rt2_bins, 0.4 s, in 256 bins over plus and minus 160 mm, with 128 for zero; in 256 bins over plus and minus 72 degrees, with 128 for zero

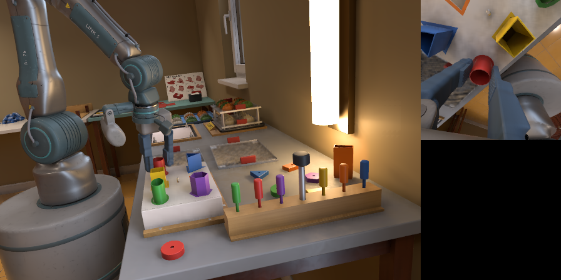R 261 -125 80, -5 17 -98, -97 -24 0, 36. Base. Camera 197 -886 336, 28 92 -26, 94 -32 -11

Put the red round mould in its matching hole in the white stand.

0 128 128 128 128 128 128 161 128 128 128
